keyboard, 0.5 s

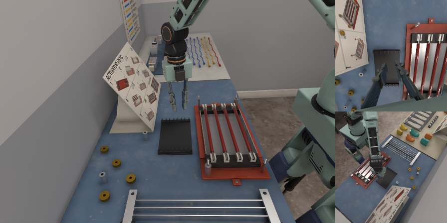R 10 448 679, 0 100 0, 98 0 21, 28. Base. Camera 564, -5 57 82, 100 8 0

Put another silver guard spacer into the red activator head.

> a103 f4 s48
